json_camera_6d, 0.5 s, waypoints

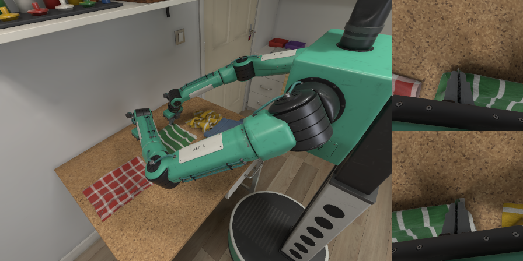R -151 -52 1160, -21 57 79, 67 -51 54, 2. L -288 51 1051, -20 57 80, 66 -52 54, 3. Base. Camera 1555, -4 -75 -66
{"right": {"position": [-0.151, -0.052, 1.160], "rotation": [-0.712, -0.647, 0.273, 0.669, -0.507, 0.544], "gripper": 0.002}, "left": {"position": [-0.288, 0.051, 1.051], "rotation": [-0.725, -0.635, 0.267, 0.658, -0.524, 0.541], "gripper": 0.003}, "base": [0.000, 0.000, 0.000]}

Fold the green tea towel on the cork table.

{"right": {"position": [-0.165, -0.113, 1.124], "rotation": [-0.711, -0.647, 0.274, 0.671, -0.510, 0.538], "gripper": 0.000}, "left": {"position": [-0.304, -0.007, 1.013], "rotation": [-0.728, -0.632, 0.265, 0.653, -0.521, 0.550], "gripper": 0.000}, "base": [0.000, -0.001, 0.000]}
